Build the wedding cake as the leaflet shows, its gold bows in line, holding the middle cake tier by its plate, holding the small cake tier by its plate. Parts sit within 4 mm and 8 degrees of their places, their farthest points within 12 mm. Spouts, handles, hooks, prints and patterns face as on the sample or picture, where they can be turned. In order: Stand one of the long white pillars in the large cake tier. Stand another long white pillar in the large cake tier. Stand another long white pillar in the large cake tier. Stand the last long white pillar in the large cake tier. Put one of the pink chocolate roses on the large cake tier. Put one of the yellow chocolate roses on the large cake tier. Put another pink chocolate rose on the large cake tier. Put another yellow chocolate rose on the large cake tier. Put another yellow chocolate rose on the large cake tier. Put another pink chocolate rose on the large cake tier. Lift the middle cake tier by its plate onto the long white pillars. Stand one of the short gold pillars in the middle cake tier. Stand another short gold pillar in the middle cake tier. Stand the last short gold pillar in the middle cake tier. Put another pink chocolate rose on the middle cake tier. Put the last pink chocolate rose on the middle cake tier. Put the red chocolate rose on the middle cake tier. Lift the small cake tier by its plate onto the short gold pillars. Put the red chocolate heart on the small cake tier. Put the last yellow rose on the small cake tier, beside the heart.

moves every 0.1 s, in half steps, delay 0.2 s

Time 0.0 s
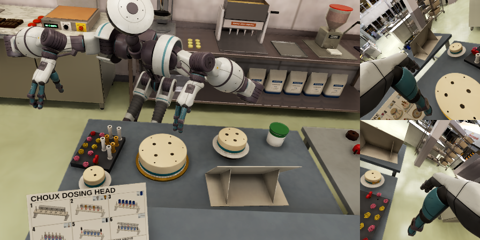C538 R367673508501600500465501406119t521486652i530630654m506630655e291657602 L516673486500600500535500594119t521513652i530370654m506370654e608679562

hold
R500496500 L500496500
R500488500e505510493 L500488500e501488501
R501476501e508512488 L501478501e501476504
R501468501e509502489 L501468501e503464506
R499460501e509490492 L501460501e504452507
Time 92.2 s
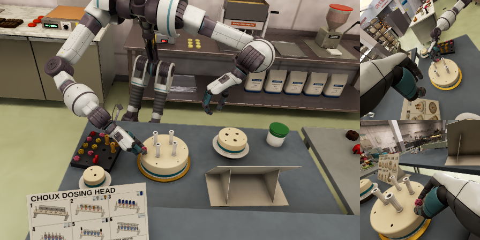C538 R471729491563572527539500408011t523537653i523582655m509556578e349678584 L549661492500600500591500541028t521466653i530418655m506418655e618633597

Ri500499500
R503496500497500508500t498497500
R506490503492500521500
R507484502489500529500m500500502
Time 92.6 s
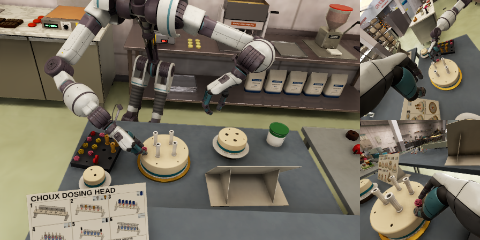C538 R471729491563573527539500408016t523533653i523584655m509556578e349678584 L549661492500600500591500541028t521466653i530418655m506418655e618633597

R507484502486500532500t500501500m500499507
R508484500486500532500t500501500i499500500m500498509
R507484502486500532500m500498509
R507484502487500530500m500500503
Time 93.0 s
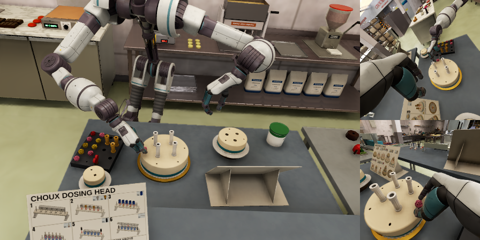C538 R472726491546586520539500408017t522532653i523584655m509555583e348672579 L549661492500600500591500541028t521466653i530418655m506418655e618633597

R508484500487498530500m500500503e517470468
R510488502488498532500m500500503e520468466
R510486502487500533500
R508490503486500532500m499501503
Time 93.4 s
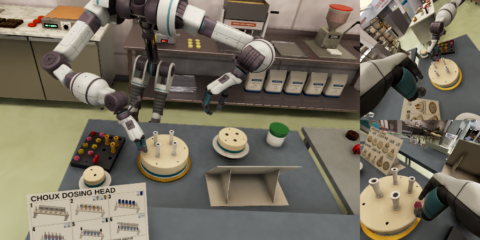C538 R473724491525596511540500408016t522532653i523584655m509554589e351667573 L549661492500600500591500541028t521466653i530418655m506418655e618633597

R508486500487500530500
R506492503492500524500
R503494500
hold
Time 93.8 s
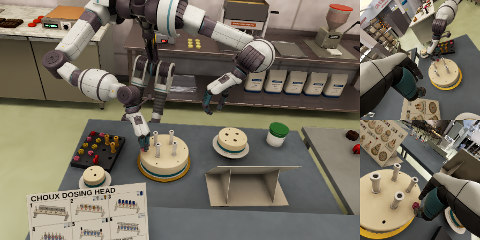C538 R473721491503600502539500408016t522532653i523584655m508554593e357662567 L549661492500600501591500541028t521466653i530418655m506418655e618633597

hold
Ri500498500
Rt500504500i501495500
Rt500505500i501493500
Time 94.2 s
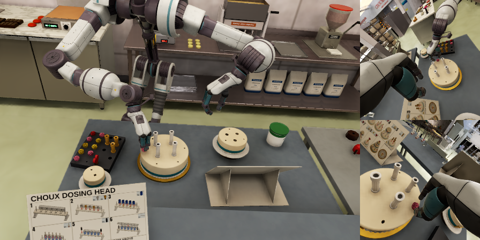C538 R473721491501600501540501408016t522532653i523584655m508554593e358661565 L549661492500600500591500541028t521466653i530418655m506418655e618633597

Ri501493500
Rt500504500i501493500
Rt500504500i501494500
Rt500504500i501494500
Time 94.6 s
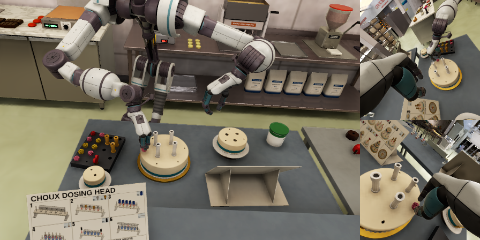C538 R473721491501600501540501408008t522537653i524576655m508554593e358661565 L549661492500600500591500541028t521466653i530418655m506418655e618633597

Rt499504500i500494500
Rt499504500i500494500
Rt500505500i501495499
Rt500505500
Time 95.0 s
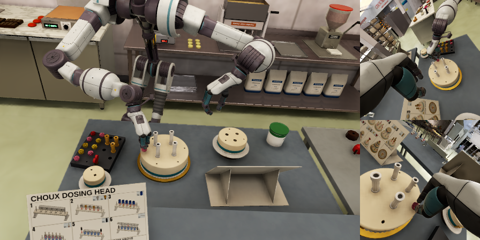C538 R473721491501600501540501408000t522541653i525570656m508554593e358661565 L549661492500600500591500541028t521466653i530418655m506418655e618633597

R500504500t500505500i500499500
R500512500499500501500t500505500
R500518500t500502500
R500518500t501509497i502490497m500500498
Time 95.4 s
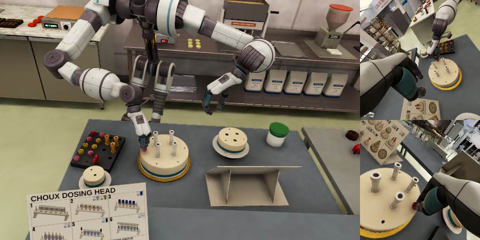C538 R473721491501600501540501408000t521547653i525566655m508554593e358661565 L549661492500600500591500541028t521466653i530418655m506418655e618633597

R500518500t502517494i503483494m501500496
R499522501t503525490i505474489
R499522499t502520493i503480492m500500496e499504501
Rt502515495i502485494m500500496
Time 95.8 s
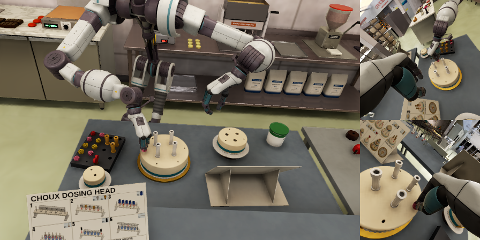C538 R474724491500600500540500408000t521549653i525564655m509555590e359662566 L549661492500600500591500541028t521466653i530418655m506418655e618633597

Rt502510497i501491497m500500496
Rt501507498i499495498m500500499
R497518500m500500501
R497508500t501504499i500497499m500500502
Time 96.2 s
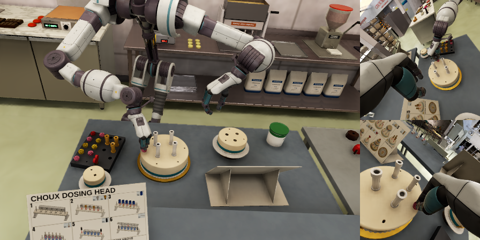C538 R474724491500600500540500408000t520549653i525564655m509555585e359662566 L549661492500600500591500541028t521466653i530418655m506418655e618633597

R497490500t501496500i498510502m500500504
R492464500t501487500i497517501m500500506
R482436500t501485500i497520501m500500505e476466495
R467424503i498518500e465456497
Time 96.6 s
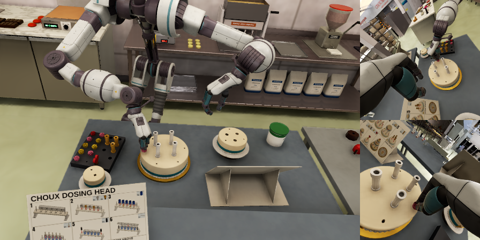C538 R473723491500600501540501408000t520546653i525566655m509554589e359662566 L549661492500600501591500541028t521466653i530418655m506418655e618633597

R456430505t500495500i499507499e455458503
R454446506
R464458502
R479476500
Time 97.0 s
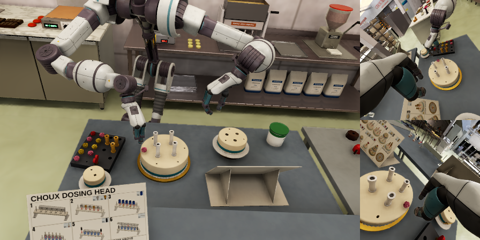C538 R466708492500600500539500408016t521533653i522584656m509555593e351654565 L549661492500600500591500541028t521466653i530418655m506418655e618633597

R492490500
hold
hold
hold
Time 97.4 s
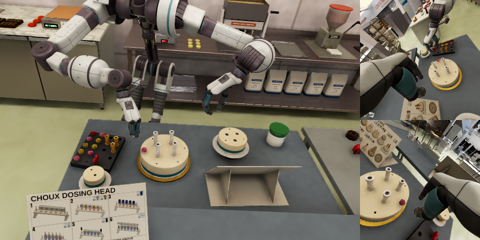C538 R462703492500600500540500408016t521533653i523584655m509555593e347651567 L549661492500600500591500541028t521466653i530418655m506418655e618633597

Rt500498500i500503500m500500501
Rt500488502i500515502m499499514
Rt500471502i501530502m498516541
Rt500461499i505537499m496553556
Rt501468497i503526497m498565543
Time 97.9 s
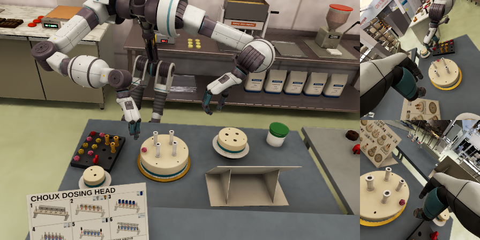C538 R462703492500600501540500408028t521525655i523594657m508553603e347651566 L549661492500600500591500541028t521466653i530418655m506418655e618633597

Rt500481496i506515496m499551517
Rt500492498i504507498m501529502
Rm500514500
Rm500507500
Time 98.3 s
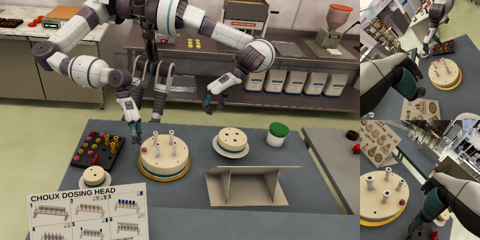C538 R462703492500600501540500408115t521488652i528627654m505620655e347651566 L549661492500600500591500541028t521466653i530418655m506418655e618633597

Ri500498501m500500499
R486506505500496500500t500503501i500492501m500495500
R461516514500490500500t500507501i500489501m500492500
R435528521501486499500t500510501i500489500m500490500e438496542
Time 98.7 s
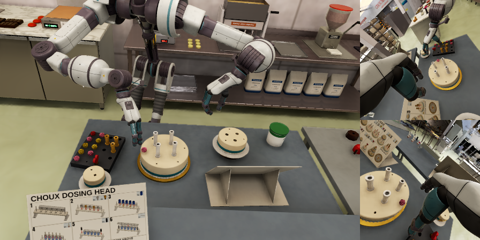C538 R462703492500600500540500408119t521486652i530629654m506628654e347651566 L549661492500600500591500541028t521466653i530418655m506418655e618633597

R415536525501480499500t500511501i500490500m500490500e425492554
R405540526500478500500t500510500i500490500m500489500e419490562
R405544529500476500500t500510500i500490500m500489500e422490565
R404542528501476499500t500511500i500490500m500489500e429486564
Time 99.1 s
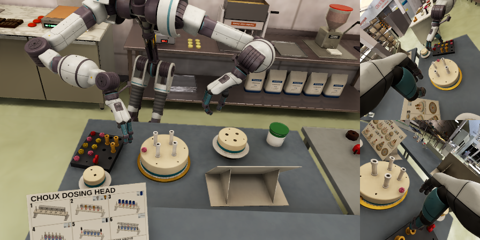C538 R447710497500600500551500414096t521498653i530613655m506616654e335650574 L549661492500600500591500541028t521466653i530418655m506418655e618633598

R404540528501476499500t500511500i500490500m500490500e433480563
R404540528501476499500t500511500i500489500m500490500e440478559
R404540528501476499500t500510500i500489500m500489500e446478557
R414536524500480500500t500510500i500489500m500489500e458480549
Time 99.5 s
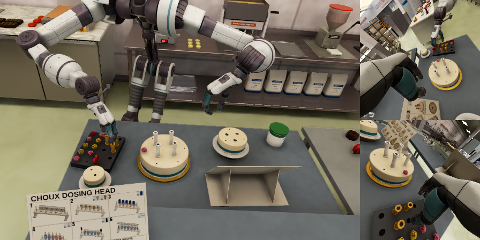C538 R426719503500600500565500424069t521512653i530600655m506602654e320647588 L549661492500600500591500541028t521466653i530418655m506418655e618633598

R431530516500484500500t500509500i500489500m500489500
R458520511503490500500t500509500i500495500m500490500
R483510505503496500500t500510500i500495500m500495500
Rt500500499i500498500m500499500
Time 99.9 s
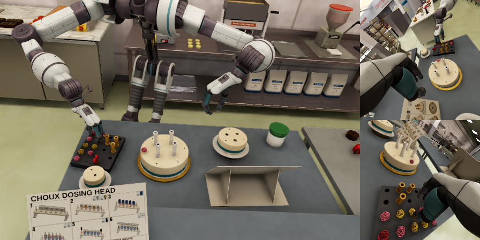C538 R409726508501600500575499434043t521524653i530586655m506588654e310643599 L549661492500600500591500541028t521466653i530418655m506418655e618633598

Rt500503499i500495499m500498499
Rt500501500i500499500m500498500
R500512500t500504500
R501532499t500500501m500501500
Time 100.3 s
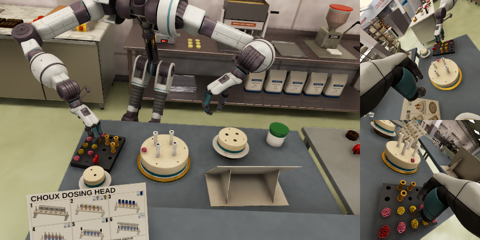C538 R408726508501600501576500435033t521529653i530582654m506584654e309643600 L549661492500600500591500541028t521466653i530418655m506418655e618633598

R503552497t500506499i500496499m500498499
R500562497t500501500i500501500m500500501
R500558500t500501500m500500501
R500544500e509516498
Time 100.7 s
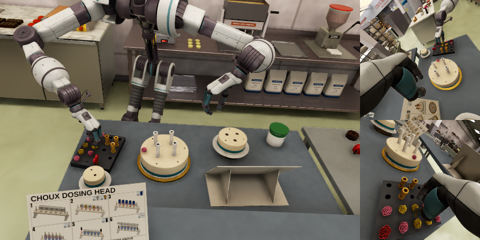C538 R409734507501600501576500435028t521533653i530580654m506583654e311646600 L549661492500600500591500541028t521466653i530418655m506418655e618633598

R500524500
hold
R500502500
hold
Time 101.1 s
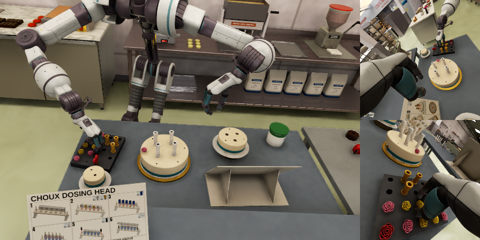C538 R409742507501600501576500435030t521533653i530583655m506583655e313650599 L549661492500600500591500541028t521466653i530418655m506418655e618633597

Rm500499500
Rt500504500i500496500m500495500
Rt500505500i500495500m500494500
Rt500505500i500495500m500494500
Rt500504500i500495500m500494500
Rt500499500i500495500m500499499
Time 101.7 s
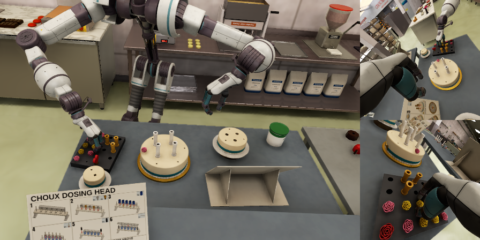C538 R409742507501600501576500435023t521536653i530580655m506579655e313650599 L549661492500600500591500541028t521466653i530418655m506418655e618633597

Rt500501500i500499500m500498499
Rt500506499i500498499m500498499
Rt501510497i500497498m500496499
Rt501509498m500497499
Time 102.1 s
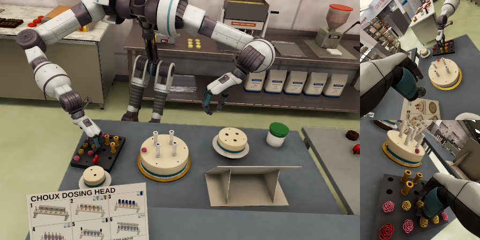C538 R409742507501600501576500435020t521536654i530576655m506576655e313650599 L549661492500600500591500541028t521466653i530418655m506418655e618633598

Ri500495499m500496499
R500486500
R501462499
R518448481
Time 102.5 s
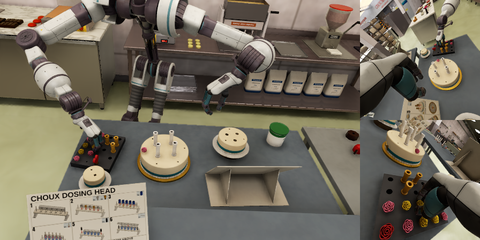C538 R409742507501600501576500435017t522538653i530576654m505576655e313650599 L549661492500600500591500541028t521466653i530418655m506418655e618633598

R543452458500502500500
R564462440e544492433
R573472431501502501500e556496425
R576480429500504500500e563502427
